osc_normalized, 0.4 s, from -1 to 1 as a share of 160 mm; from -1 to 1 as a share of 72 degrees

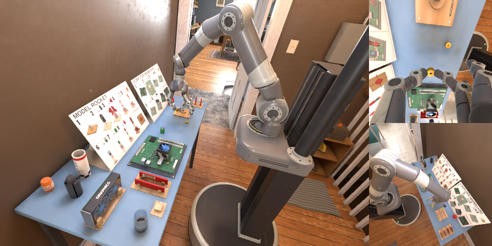R 527 -180 133, -5 14 -99, -100 -5 4, 14, tips 0 -19 175, 30 95 176, 0 18 177, -30 96 176. Base. Camera 283 764 672, 16 -82 -55, -96 -26 11

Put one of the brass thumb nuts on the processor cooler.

[-0.100, 0.654, 0.001, -0.001, -0.002, 0.153, 1.00, 0.000, 0.000, 0.000, 0.000, 0.000, 0.000, 0.000, 0.000, 0.000, 0.000, 0.000, 0.000, 0.000, 0.000, 0.000]
